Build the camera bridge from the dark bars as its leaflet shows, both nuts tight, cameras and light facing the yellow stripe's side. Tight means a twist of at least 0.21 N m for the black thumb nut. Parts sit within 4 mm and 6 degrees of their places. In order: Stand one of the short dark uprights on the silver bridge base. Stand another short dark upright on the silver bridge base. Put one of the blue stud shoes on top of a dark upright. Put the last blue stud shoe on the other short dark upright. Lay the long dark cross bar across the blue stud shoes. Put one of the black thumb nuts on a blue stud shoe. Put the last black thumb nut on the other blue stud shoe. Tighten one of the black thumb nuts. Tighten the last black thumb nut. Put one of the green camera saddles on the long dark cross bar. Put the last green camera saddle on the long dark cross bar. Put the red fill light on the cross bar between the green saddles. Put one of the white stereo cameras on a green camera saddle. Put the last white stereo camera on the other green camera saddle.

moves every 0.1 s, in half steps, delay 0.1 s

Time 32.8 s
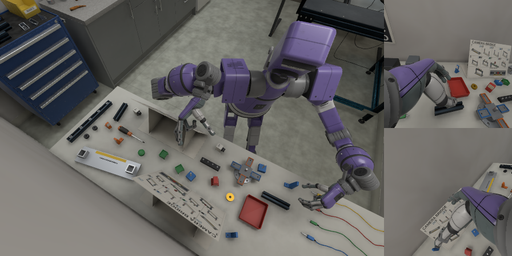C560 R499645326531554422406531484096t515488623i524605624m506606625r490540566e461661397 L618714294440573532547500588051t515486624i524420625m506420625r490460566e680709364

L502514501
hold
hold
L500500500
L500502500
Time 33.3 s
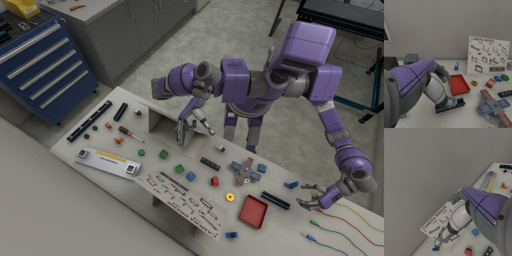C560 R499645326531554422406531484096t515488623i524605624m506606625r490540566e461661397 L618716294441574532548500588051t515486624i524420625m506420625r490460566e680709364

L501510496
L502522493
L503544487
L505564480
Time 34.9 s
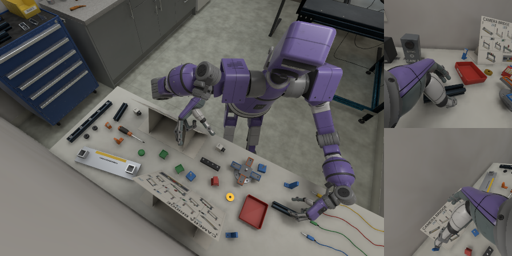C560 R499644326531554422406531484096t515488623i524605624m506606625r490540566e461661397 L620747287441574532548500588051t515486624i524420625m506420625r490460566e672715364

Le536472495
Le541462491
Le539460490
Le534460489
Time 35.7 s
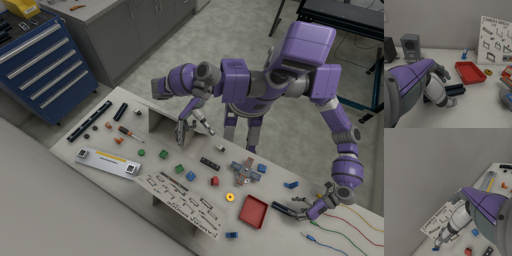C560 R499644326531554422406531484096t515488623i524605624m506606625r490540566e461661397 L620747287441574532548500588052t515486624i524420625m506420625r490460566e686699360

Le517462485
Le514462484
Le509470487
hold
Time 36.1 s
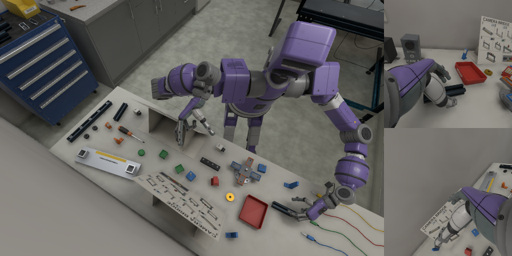C560 R499644326531554422406531484096t515488623i524605624m506606625r490540566e461661397 L620747287441574532548500588052t515486624i524420625m506420625r490460566e689692357

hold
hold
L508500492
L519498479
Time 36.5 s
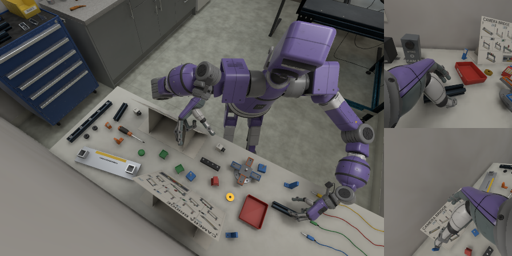C560 R499645326531554422406531484096t515488623i524605624m506606625r490540566e461661397 L621747286441574532548500588052t515486624i524420625m506420625r490460566e689692356

L534498464
L540500457500498500500
L536500462
L524500473
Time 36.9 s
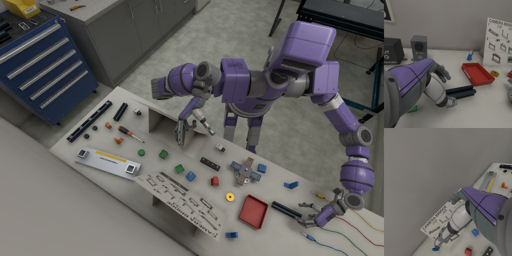C560 R499645326531554422406531484096t515488623i524605624m506606625r490540566e461661397 L628747278441574532547500588052t515486624i524420625m506420625r490460566e684692352

L513502486
hold
L502500500
hold
hold
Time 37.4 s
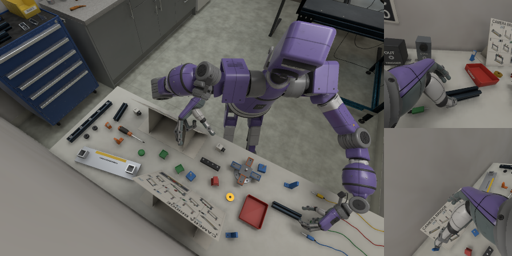C560 R499644326531554422406531484096t515488623i524605624m506606625r490540566e461661397 L630747276441574532547500588052t515486624i524420625m506420625r490460566e683692351

L501500498
L505500495
L507500494
L505500495
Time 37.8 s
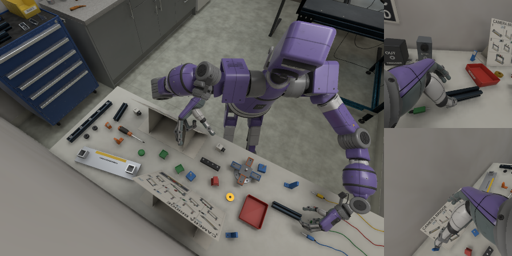C560 R499645326531554422406531484096t515488623i524605624m506606625r490540566e461661397 L631747275441574532547500588052t515486624i524420625m506420625r490460566e682692350

L503500495
hold
hold
hold
L499506502500498500500t500497500i500501500m500501500
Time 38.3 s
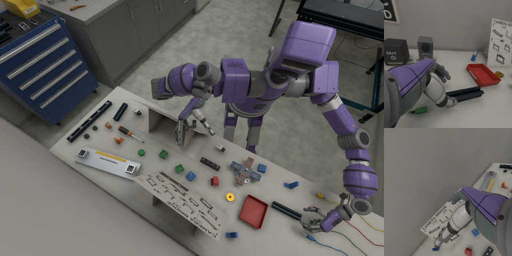C560 R499644326531554422406531484096t515488623i524605624m506606625r490540566e461661397 L631747275441574532547500588051t515486624i524420625m506420625r490460566e682692350

L495512503t501488499i500506500m500506499r500500498
L489524505t500497500i500502500m500502500r500500499
L485534508t500489498i500507499m500506499r500500498
L485540508t499505500i500499500m500499500r500500501
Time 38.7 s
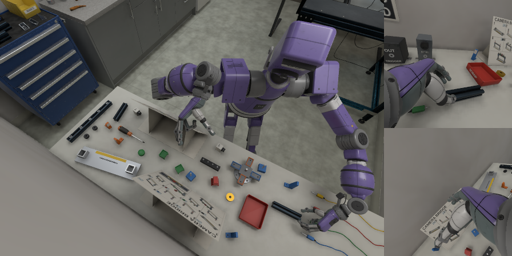C560 R499645326531554422406531484096t515488623i524605624m506606625r490540566e461661397 L629753276441574531546500589036t515477623i524426625m506425625r490460565e681695350

L487538507
L487534505t500507501e489510497
L493526504e491506496
L497518503
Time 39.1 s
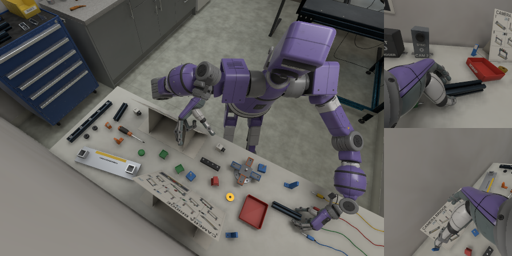C560 R499645326531554422406531484096t515488623i524605624m506606625r490540566e461661397 L627759277441574531546500589046t515484624i524423625m506423625r490460566e678697350

L498510500
hold
hold
Lt500496500i500503500m500501501
Lt500490500i500508500m500507501
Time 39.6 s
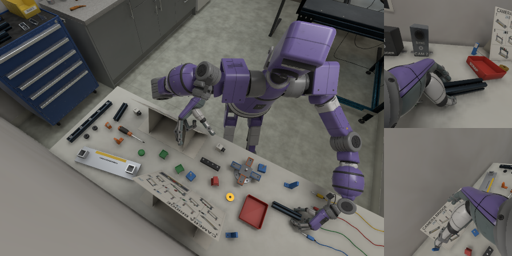C560 R499645326531554422406531484096t515488623i524605624m506606625r490540566e461661397 L627760277441574531546500589046t515484624i524423625m506423624r490460566e677698350

Lt500487500i500512500m500511501
Lt500493500i500504500m500509500
Lt501490498i499505499m499505499r500500499
Lt502475491i498513496m499510495r500500497
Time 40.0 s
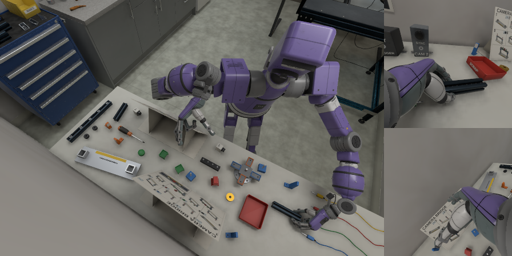C560 R499645326531554422406531484096t515488623i524605624m506606625r490540566e461661397 L627760277441574531546500589027t515473624i524431625m507431626r490460566e677698350

Lt504463483i498520493m499517492
Lt505463483i498521493m499518492r500500497
Lt505463482i497523492m499520492r500500497
L500496500t504468486i497520493m498517493
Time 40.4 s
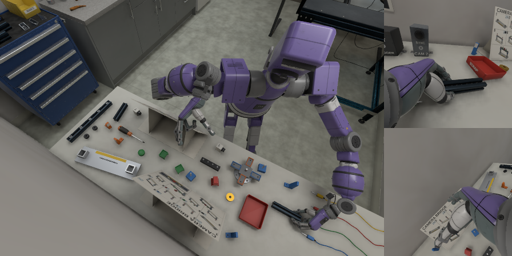C560 R499645326531554422406531484096t515488623i524605624m506606625r490540566e461661397 L627760277441574531546500589023t515470624i524432625m507431625r490460562e677698350

L500488500t504467485i498521493m498518493r500500497
L500474500t503471488i499518494m499515494
L500464500t502479492i499514496m500511496r500499497
L500460500t502481494i498512497m500509497r500499497
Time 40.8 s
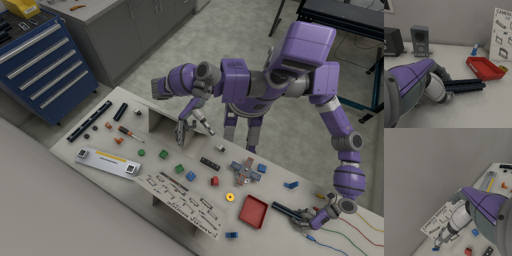C560 R499644326531554422406531484096t515488623i524605624m506606625r490540566e461661397 L627755277441574531546500589024t515471624i524433625m506432625r490459559e680696351

L500462500t502482494i498511497
L500470500t502479494i498512497r500499499
L500482500t503477492i499513496m499510496
Lt503472490i498516496m499513496r500498499
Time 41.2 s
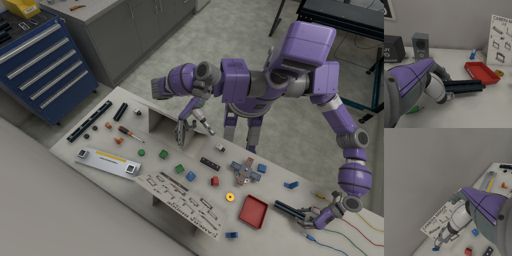C560 R499644326531554422406531484096t515488623i524605624m506606625r490540566e461661397 L627749277441574531546500589025t514472624i523433625m506432624r490458556e683693352

Lt504472489i498516495
Lt504471489
hold
L500496500t503473490i499515495m500512496
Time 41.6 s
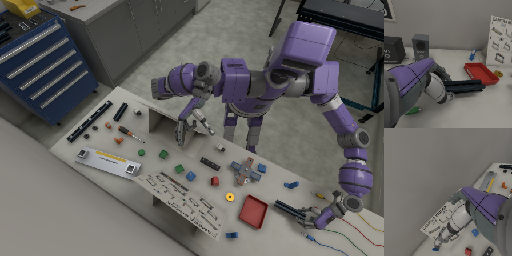C560 R499645326531554422406531484096t515488623i524605624m506606625r490540566e461661397 L627749277441574531546500589024t514472624i523433625m506432625r490457556e683693352

L500486500t503474491m500511496
L500472500t503475491i499514495
L500448500t503476492i498513496m500510497
L500424500t503477492i498512496e527460501
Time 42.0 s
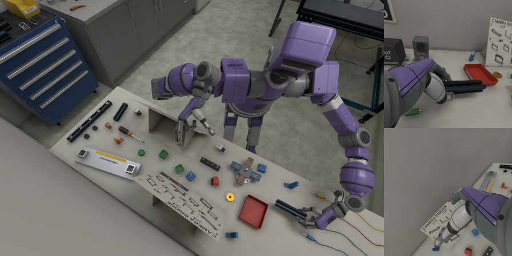C560 R499645326531554422406531484096t515488623i524605624m506606625r490540566e461661397 L627745277441574531546500589024t514472624i524433625m506432625r490457556e685690352

L500404500e530450503
L500390500e528448503
L500384500e523450500
L500384500e518452499
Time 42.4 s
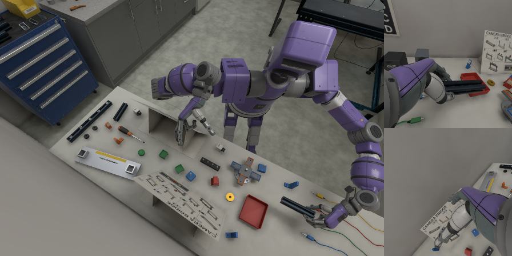C560 R499644326531554422406531484096t515488623i524605624m506606625r490540566e461661397 L627723277441575531546500589024t514472624i523433625m507432625r490457556e692679353

L500382500e514452497
L500382500t504476492i499513496m499510496e509452496
L500386500e504454493
L500386500e499454490
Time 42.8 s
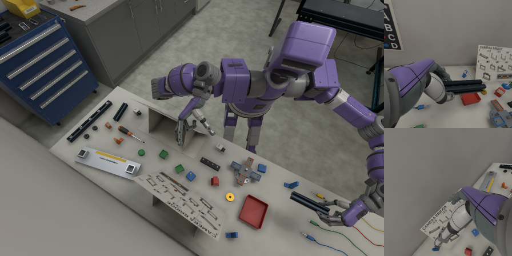C560 R499645326531554422406531484096t515488623i524605624m506606625r490540566e461661397 L627695277441574531546500589024t515472624i523433625m506432625r490457556e694669352

L500396500e498458490
L500412500
L500440500t503475491i498514496
L500462500
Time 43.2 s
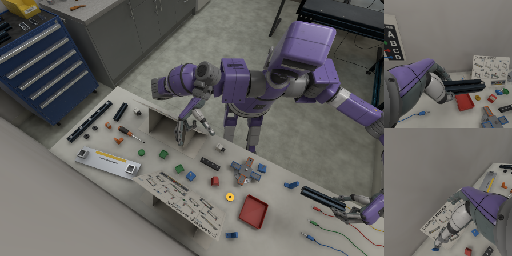C560 R499645326531554422406531484096t515488623i524605624m506606625r490540566e461661397 L627677277441574531546500589024t515472624i523433625m506432625r490457556e693661350

L500484500
L500494500
hold
hold
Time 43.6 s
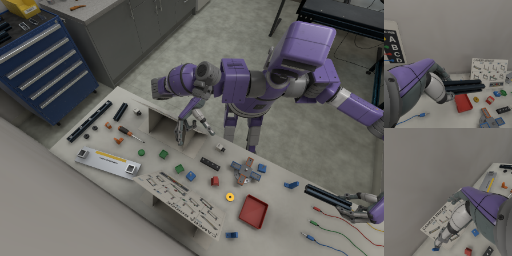C560 R499645326531554422406531484096t515488623i524605624m506606625r490540566e461661397 L627674277441574531546500589024t515472624i523433625m506432625r490457556e693661349

B500499498
B500496493
B500493486
B499488478
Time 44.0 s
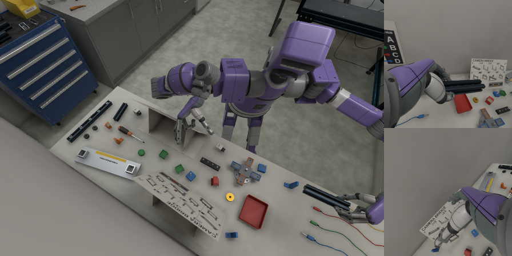C560 R496644328529554421406531486096t515488623i524605624m506606625r490540566e459661400 L623674276441574533548500588024t515472624i523433625m506432625r490457556e690661347

B499484470
B499481463
B499477456
B499474450
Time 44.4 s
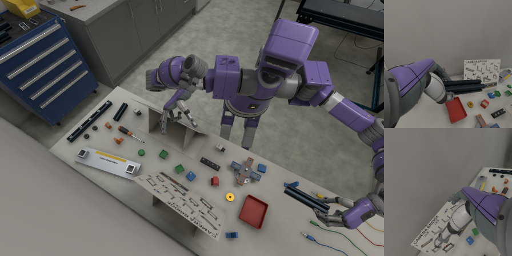C560 R478644339520554418405531497096t515488623i524605624m506606625r490540566e450661414 L599674274445574539558500582024t515472624i523433625m506432625r490457556e673661337

B499472446
Lt502475491m500510497 B498469440
B498466435
B498464432
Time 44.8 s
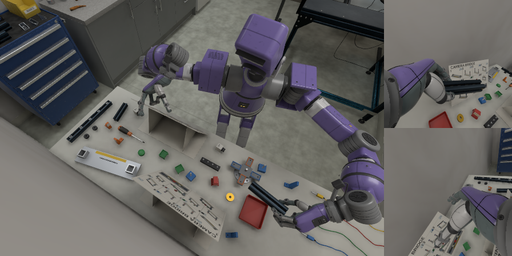C560 R453644361506554416406531513096t515488623i524605624m506606625r490540566e438661440 L560674275453574548571500570024t514472624i523433625m506432625r490457556e645661324

B497463429
B497462428
B497461426
Lt503476492i499514496 B497462428
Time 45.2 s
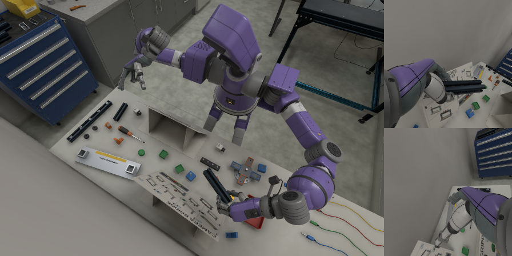C560 R428645393487554417411531533096t515488623i524605624m506606625r490540566e430661473 L514674287465574557585499553024t514472624i523433625m506432625r490457556e607661316

B497462427
B498463429
B498464431
B498466435
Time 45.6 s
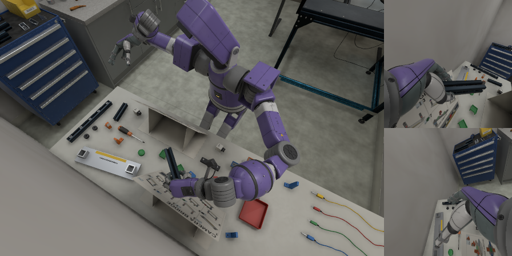C560 R410645430470554422420531552096t515488623i524605624m506606625r490540566e430661508 L471674308478574563594499534024t514472624i523433625m507432625r490457556e568661316

Lt503477492i499513496m499509497 B498469439
B498471444
B498472447
B499475453
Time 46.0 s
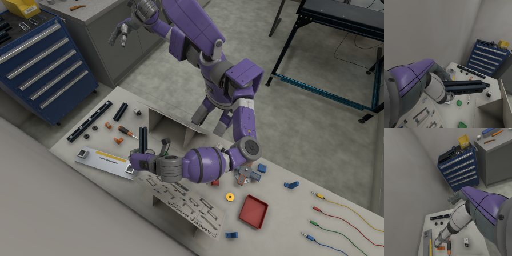C560 R402645462456554428431531565096t515488623i524605624m506606625r490540566e436661535 L441674331489574566599499517024t514472624i524433625m506432625r490457556e538661322

B499479459
B499483467
B500486474
B500490481
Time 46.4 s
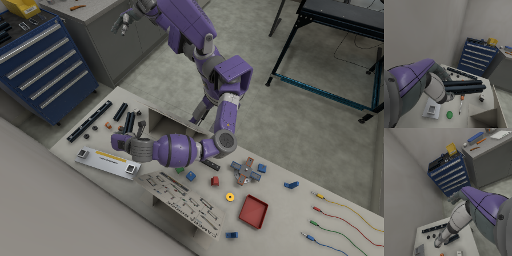C560 R400644484448554433438531573096t515488623i524605624m506606625r490540566e441661551 L424674349497574567600500506024t514472624i524433625m506432625r490457556e520661328

B500495489
hold
hold
hold
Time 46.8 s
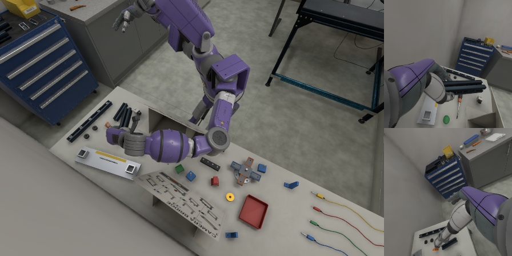C560 R400644485448554434439531573096t515488623i524605624m506606625r490540566e442661554 L422674350497574567600500504024t514472624i524433625m506432625r490457556e518661329

hold
hold
hold
hold
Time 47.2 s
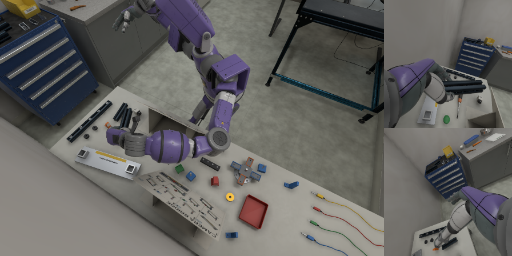C560 R400645486448554434439531573096t515488623i524605624m506606625r490540566e442661554 L422674350497574567600500504024t514472624i524433625m506432625r490457556e518661329

L500500498494502500500
L495502497485504500500
L492506494473506499500
L489510490461508500500
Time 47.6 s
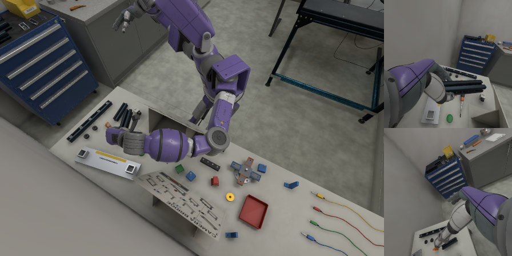C560 R400645486448554434439531573096t515488623i524605624m506606625r490540566e442661554 L421675349499581558600499502024t514472624i524433625m506432625r490457556e516659330

L487516491451510500500
L485526489443512502500
L487536489439514503500t504477492
L487542489441514505500
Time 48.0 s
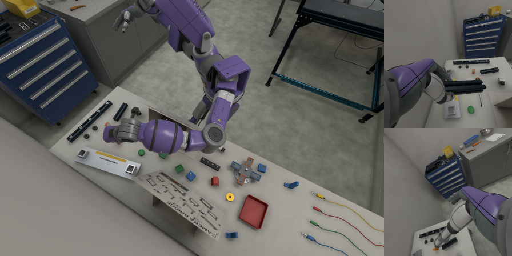C560 R400645486448554434439531573096t515488623i524605624m506606625r490540566e442661554 L418682345502599516600500492024t515472624i524433625m506432625r490457556e512656331

L487552489442514507500e500496500
L487560489440512507500
L489568488442512509500i498514495
L489578488443512511500
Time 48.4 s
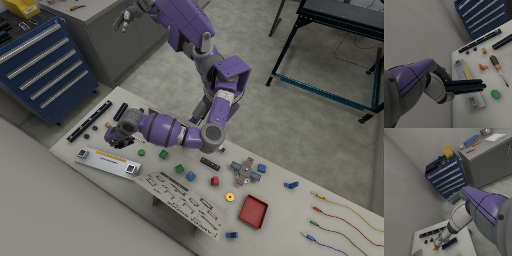C560 R400645486448554434439531573096t515488623i524605624m506606625r490540566e442661554 L415694341496597477599500483024t515472624i524433625m506432625r490457556e512657331

L488586486443512512500
L489594488443514512500t503475491
L489590490450512513500
L491584490455510511500t503474491i498515495m500510497e494548508
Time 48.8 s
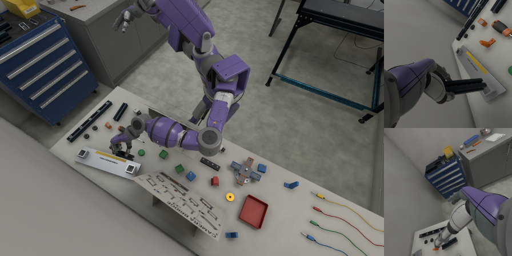C560 R400645486448554434439531573096t515488623i524605624m506606625r490540566e442661554 L412713337484579441597500474024t515472624i524433625m506432625r490457556e512666331

L494558491470508510500e495532505
L499538494481504507500
L500520498490502502500
L500504500
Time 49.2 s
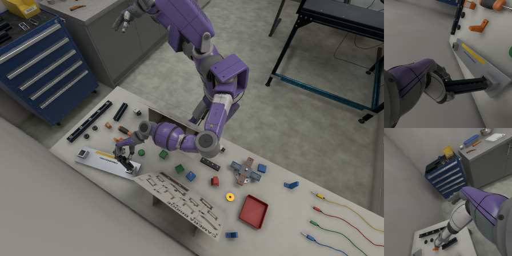C560 R400644486448554434439531573096t515488623i524605624m506606625r490540566e442661554 L411722335478567429596500470024t515472624i524433625m507432625r490457556e511672332

hold
L502500500500500500500
hold
L500500500t503475492
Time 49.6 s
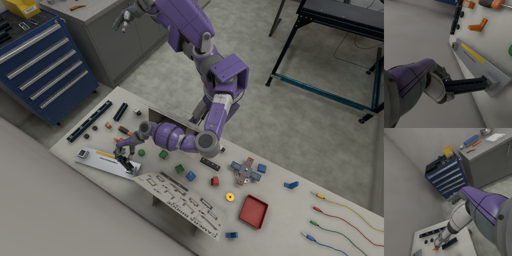C560 R400644486448554434439531573096t515488623i524605624m506606625r490540566e442661554 L411722335478567429595500470024t515472624i524433625m507432625r490457556e511672332

hold
L500500502500498502500
L501498506501498506500
L504498507501498506500
L503500505501498506500t503476492i498514496m499509497
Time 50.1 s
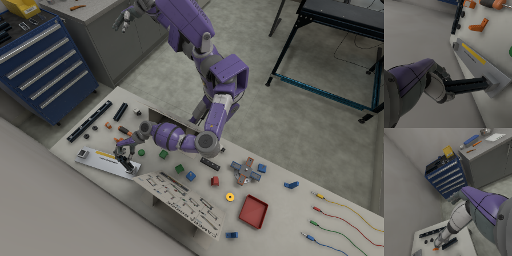C560 R400645486448554434439531573096t515488623i524605624m506606625r490540566e442661554 L411722336477567429596503471024t515472624i524433625m507432625r490457556e512673332

L500502502
L500508500
L500510500
L500508502
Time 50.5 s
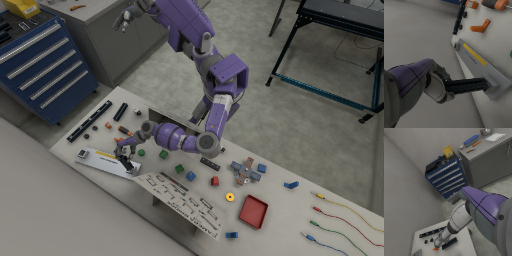C560 R400645486448554434439531573096t515488623i524605624m506606625r490540566e442661554 L412723337476567430596505472024t515472624i524433625m506432625r490457556e512674332

L500504502
L500502500
hold
hold
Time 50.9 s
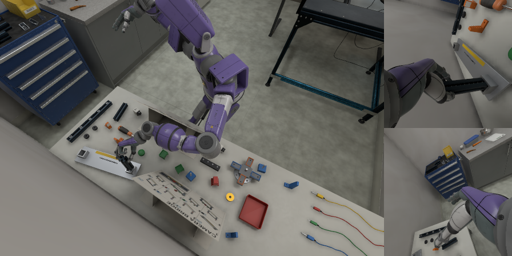C560 R400645486448554434439531573096t515488623i524605624m506606625r490540566e442661554 L412724337476567430596505472024t515472624i524433625m506432625r490457556e512674333

Lt503477492
hold
L500504500
L500510500
L500518502
